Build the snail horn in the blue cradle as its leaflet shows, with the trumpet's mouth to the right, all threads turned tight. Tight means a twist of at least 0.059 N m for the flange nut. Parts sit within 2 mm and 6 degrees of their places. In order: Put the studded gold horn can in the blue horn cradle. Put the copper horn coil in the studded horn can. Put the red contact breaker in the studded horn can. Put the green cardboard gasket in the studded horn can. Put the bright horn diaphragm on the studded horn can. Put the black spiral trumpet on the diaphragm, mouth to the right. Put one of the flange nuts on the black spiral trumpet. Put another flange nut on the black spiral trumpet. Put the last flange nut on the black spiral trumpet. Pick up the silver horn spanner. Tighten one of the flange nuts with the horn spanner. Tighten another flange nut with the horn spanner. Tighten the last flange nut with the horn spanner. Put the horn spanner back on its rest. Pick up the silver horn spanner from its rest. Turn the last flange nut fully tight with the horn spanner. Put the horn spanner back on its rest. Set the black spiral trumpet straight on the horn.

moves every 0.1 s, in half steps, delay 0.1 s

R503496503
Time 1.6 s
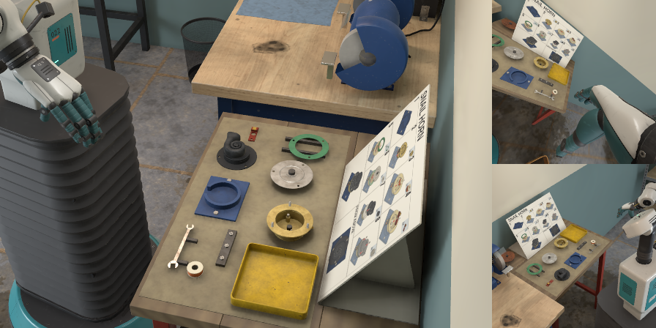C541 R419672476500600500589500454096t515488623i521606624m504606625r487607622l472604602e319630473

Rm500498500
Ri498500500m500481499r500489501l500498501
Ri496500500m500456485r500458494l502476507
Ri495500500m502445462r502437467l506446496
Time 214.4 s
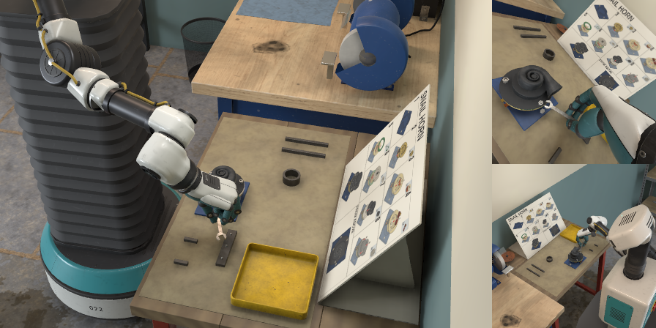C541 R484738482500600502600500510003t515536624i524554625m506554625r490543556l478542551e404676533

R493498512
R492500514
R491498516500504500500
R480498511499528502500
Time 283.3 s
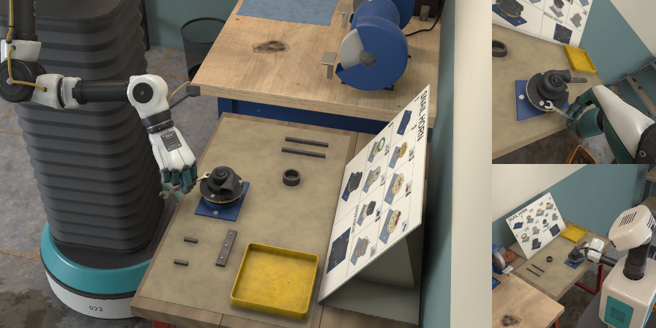C541 R464738507503600500553499415003t515536624i524554626m506555625r490543556l478542551e372696550

hold
hold
hold
R505498504499496502500
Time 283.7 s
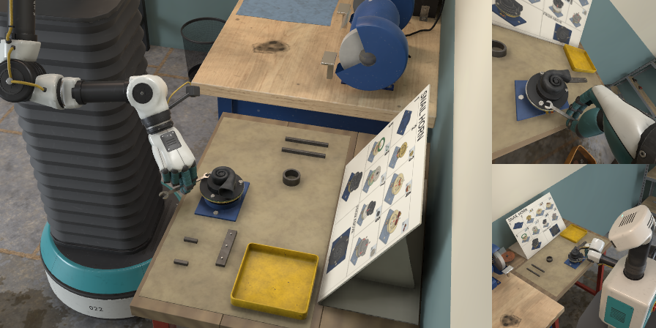C541 R464738507503600500553499415003t515536624i524554626m506555625r490543556l478542551e371696550

R510500508499494502500
R513500512501494503500
R510498517502504501500
R498498527500536500500
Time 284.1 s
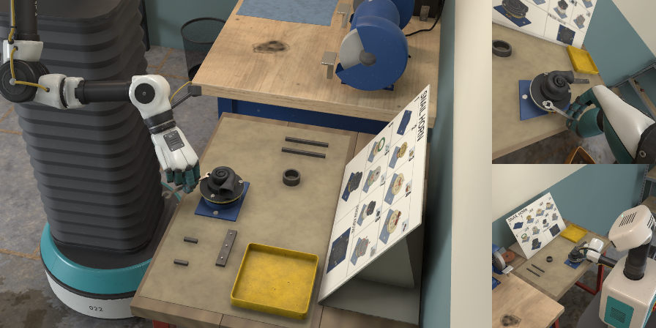C541 R465738508502600501556499417003t515536624i524554626m506555625r490543556l478542551e373697551

R486498540500574500500
R484498552500598500500
R490496556499606502500
R500496558499606502500
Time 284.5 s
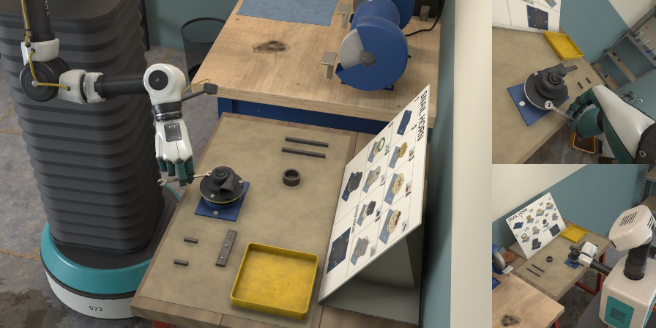C541 R463738515503600500513500401003t515536624i524554626m506555625r490543556l478542551e381703563

R506496554499600502500
R497496535499564502500
R483496510499518502500
R473496472500456500500t500511497m500496499
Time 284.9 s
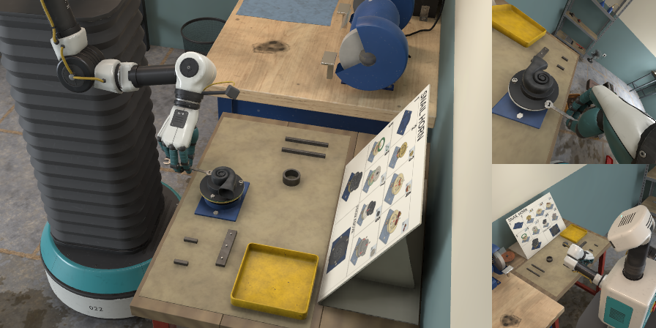C541 R463738523501600498461499408003t515536624i524554626m506555625r490543556l478542551e399705576

R476494441500408500500
R492494423500378500500
R513494425500374500500
R530494443500388500500
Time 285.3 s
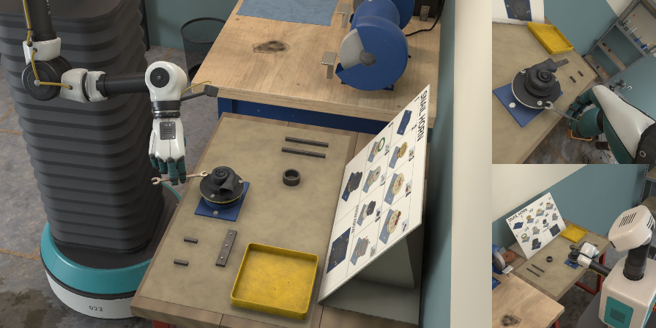C541 R460738512501600500517500401003t514536624i524554626m506555626r490543556l478542551e382703565

R535492460499410497500m499494497
R527494481499446497500
R513496494499476497500
R504496501
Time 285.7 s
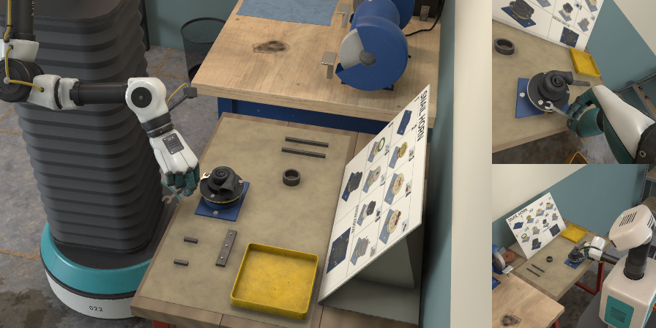C541 R465738505501600501563500422003t514536625i524554626m506555626r490543556l478542551e371694547

hold
hold
hold
hold
hold
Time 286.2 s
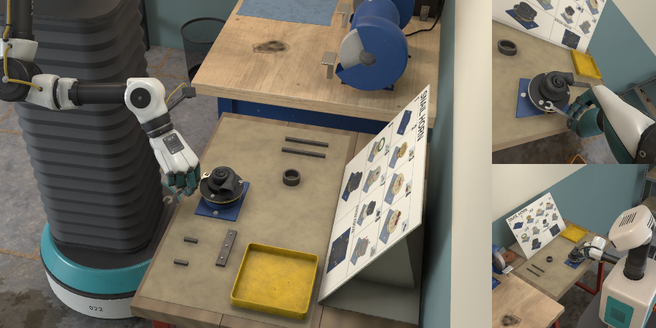C541 R465738505502600500564499423003t514536625i524554626m506555626r490543556l478542551e371693546

R503498503497502503500
R507498505496504505500t502510496i499495498m500495497
R508498507
R509498510
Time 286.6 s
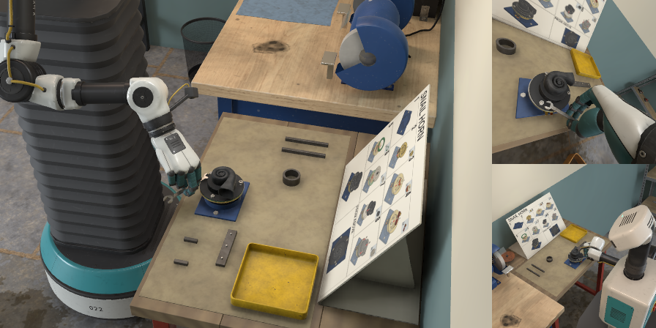C541 R466738505500600499563499422003t514536624i524554626m506555625r490543556l478542551e372695548

R508500512497500501500
R507498516498506499500
R494498526500534500500
R481496536500568500500
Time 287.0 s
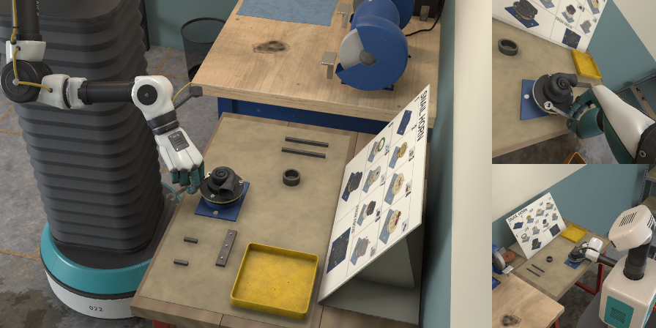C541 R467738507500600498561498420003t514536624i524554625m506555625r490543556l478542551e375697551

R479498546500590500500
R484496550500596500500
R492498551499598502500
R501498552499598502500
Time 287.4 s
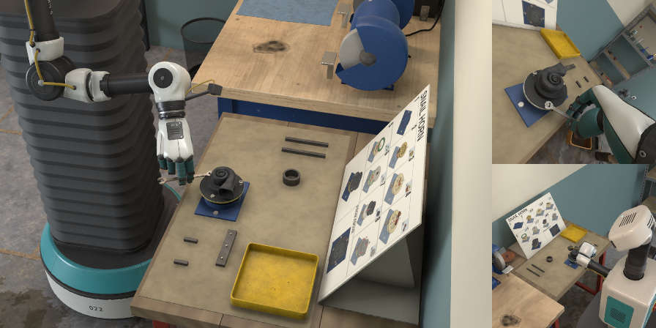C541 R463738516499600499501499400003t514536624i524554626m506555625r490543556l478542551e388705569

R509498551499598502500
R513496548500592500500
R502494533500558500500
R484494513499516502500
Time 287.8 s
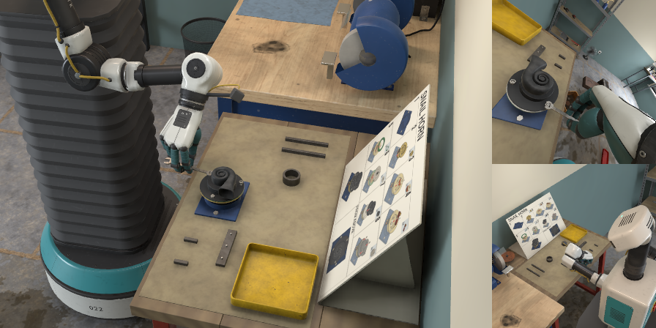C541 R465738524499600499451499413003t514536624i524554626m506555625r490543556l478542551e403704577

R469496477501456503500
R469494444502408501500
R483494424500378500500
R503494424498374499500
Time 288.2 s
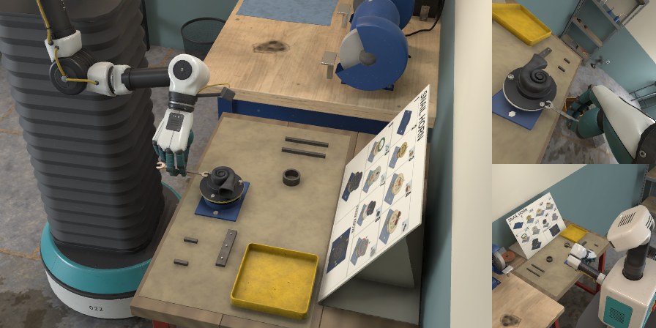C541 R460738517498600499491499400003t515536624i524554626m506555625r490543556l478542551e388705569

R520494439498388499500
R528494457501412498500
R523494479501446498500
hold
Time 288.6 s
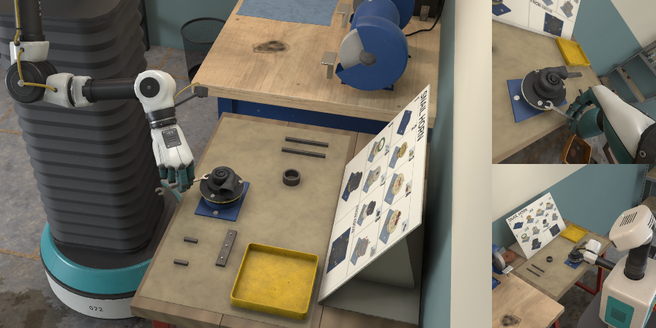C541 R463738507499600498546499411003t515536624i524554626m506555625r490543556l478542551e376699555

R504496501499494497500
hold
hold
hold
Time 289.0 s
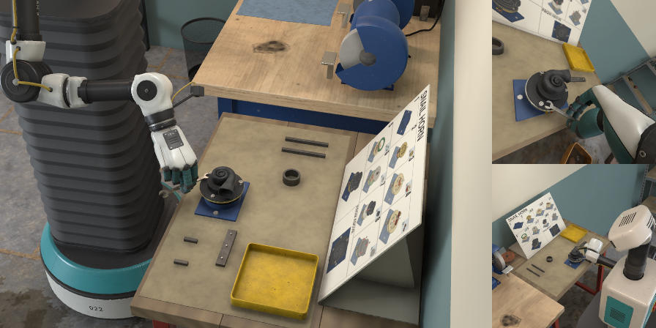C541 R464737507500600498551498414003t515536624i524554626m506555625r490543556l478542551e374697552

hold
R501498503
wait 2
R500498504501500498500
R500498506501500496500
R503500508
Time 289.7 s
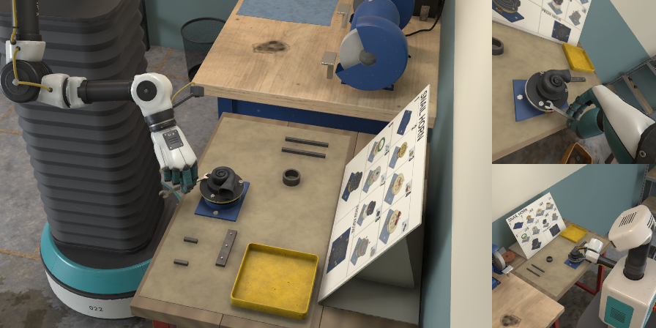C541 R464738507500600498551498414003t515536624i524554626m506555625r490543556l478542551e374697552

R507500509
R510500513
R505498519500516500500
R495496533500550500500
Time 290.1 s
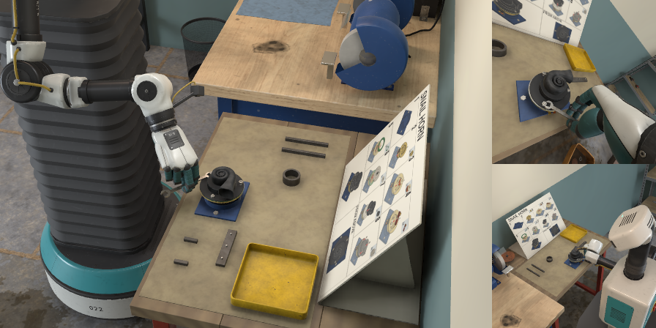C541 R465738509501600499551498414003t514536624i524554626m506555625r490543556l478542551e375699555

R488498545500582500500
R489496554500598500500
R496498557500602500500
R506496554500602500500
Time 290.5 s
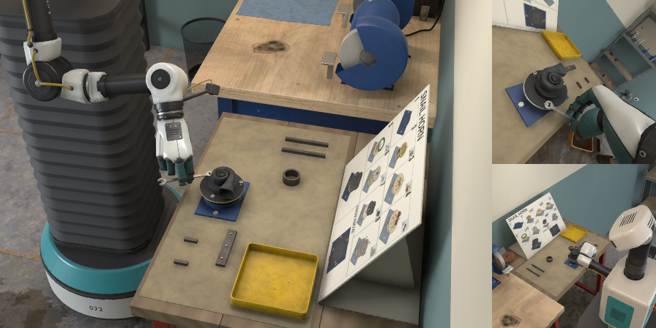C541 R463738515501600498511498401003t515536624i524554626m506555625r490543556l478542551e385704567

R505496545501584503500
R491494527501546503500
R478496495499490502500
R471496460500434500500
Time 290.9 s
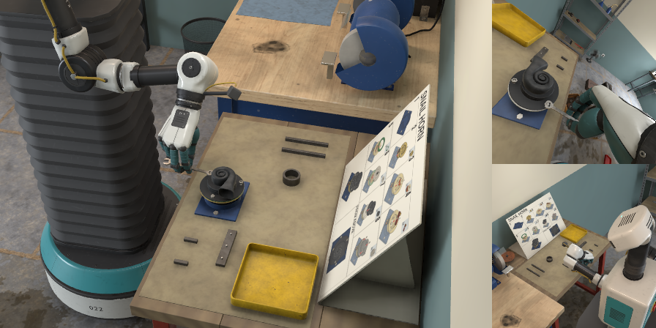C541 R464738523500600498459499409003t515536624i524554626m506555625r490543556l478542551e400704577

R481494434500394500500
R499492422500374500500
R520494430498378499500
R534494449499396497500
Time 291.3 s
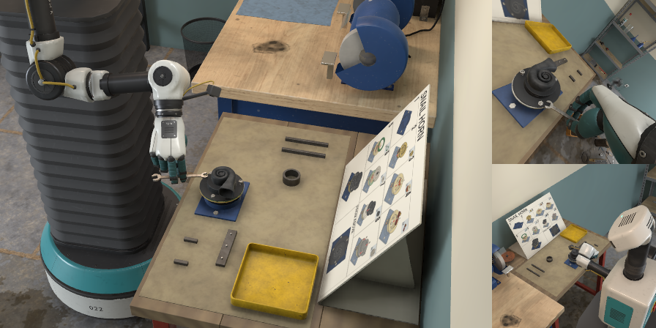C541 R460738513500600499514499401003t515536624i524554626m506555625r490543556l478542551e381703563

R534494469499424497500
R520494487501460498500
hold
R501496503
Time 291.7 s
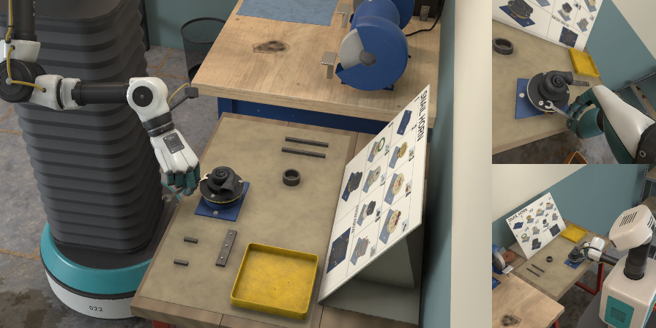C541 R465738505501600499562499422003t515536624i524554626m506555625r490543556l478542551e372694548

hold
R502496501498500499500
hold
hold
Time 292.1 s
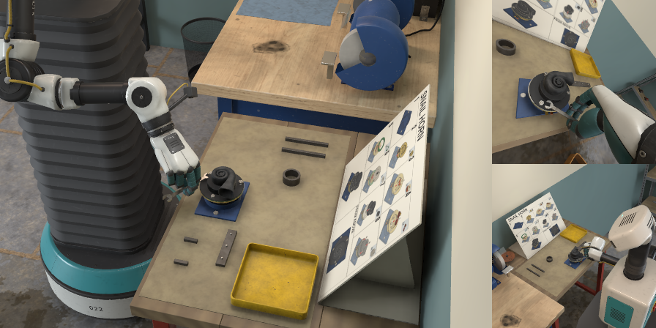C541 R465738505501600499563498422003t515536624i524554626m506555625r490543556l478542551e371694547

R501500507500502500500
R504502512
R507500516
R508498518498506499500
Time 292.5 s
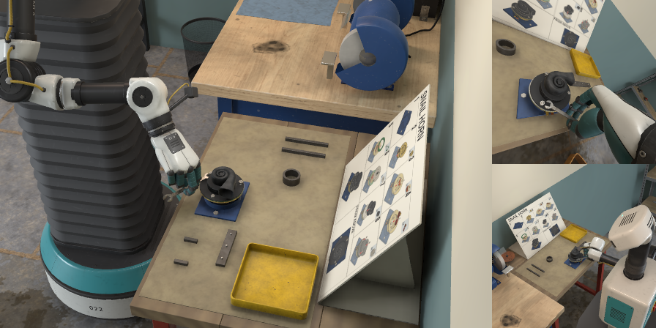C541 R466738506502600499562498422003t515536624i524554626m506555625r490543556l478542551e372695549

R498498527500536500500
R485500537500568500500
R480498544500588500500
R485496548500594500500
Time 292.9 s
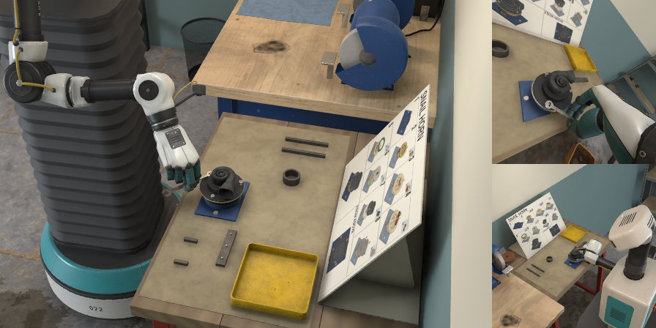C541 R465738510502600499545498411003t515536624i524554626m506555625r490543556l478542551e376700557

R492496551500594500500
R501498552499594502500
R510498549499594502500
R514496546499590502500
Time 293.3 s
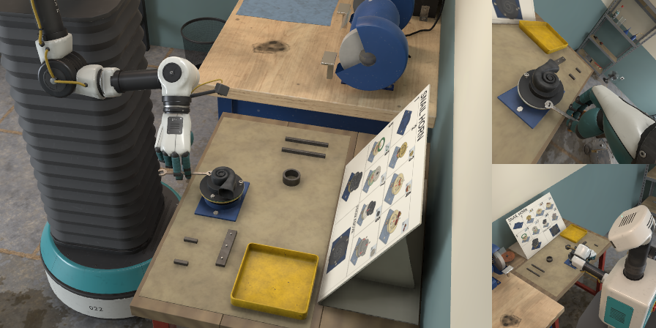C541 R463738519501600498486498401003t515536624i524554626m506555625r490543556l478542551e391705573

R500494532499558502500
R482494512499516502500
R469496477502454501500
R469496444500406500500
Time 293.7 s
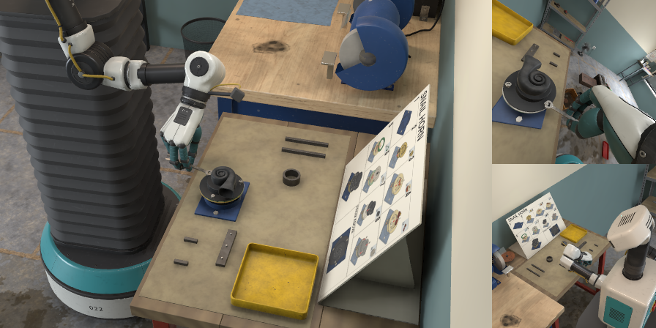C541 R463738525499600497449497414003t515536624i524554626m506555625r490543556l478542551e403704578

R483494424500380500500
R503494424498374499500
R521494437500390500500
R528494457501410498500
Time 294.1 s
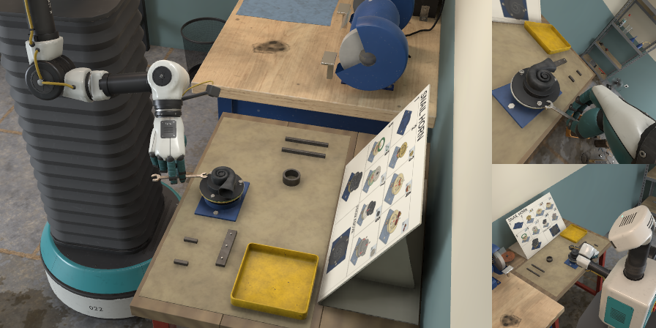C541 R460738511501600498524498403003t515536624i524554626m506555625r490543556l478542551e376701558

R523494479501446498500
R513494494499476497500
R504496501
hold
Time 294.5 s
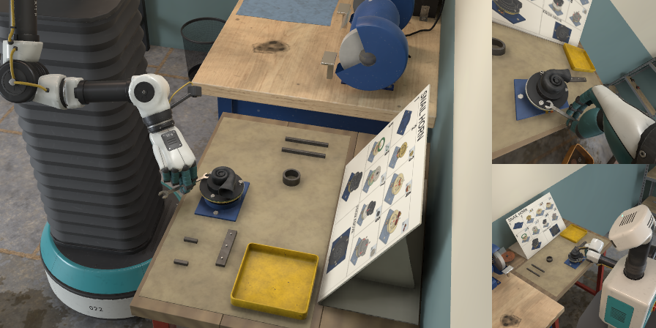C541 R464738507501600499553498415003t515536624i524554626m506555625r490543556l478542551e373697551

hold
hold
hold
R505500504500498500500
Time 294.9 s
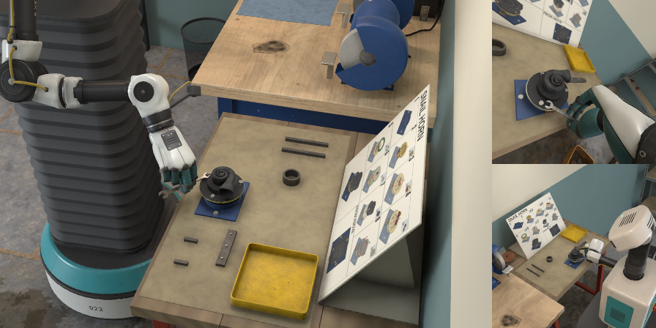C541 R464738507502600498553498415003t515536624i524554626m506555625r490543556l478542551e372696551

R510502508500496500500
R512502513
R510500517500504500500
R498498527500536500500
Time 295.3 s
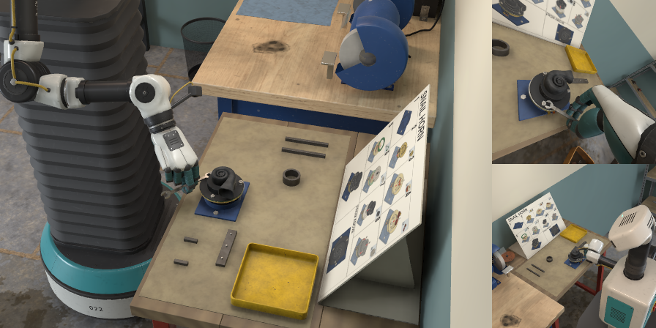C541 R465738508502600499554498416003t515536624i524554626m506555625r490543556l478542551e374698553

R486498540500572500500
R484496552500596500500
R490496556500604500500
R503496557500604500500
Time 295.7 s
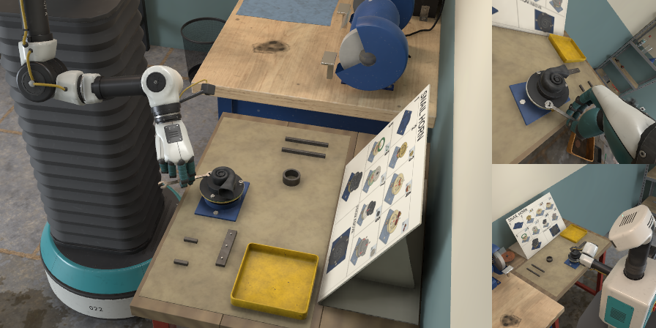C541 R463738514502600498520498402003t515536624i524554626m506555625r490543556l478542551e382703565

R507498552502598501500
R499496534499564502500t502509498i499494498
R483494510499518502500
R473494472499456502500
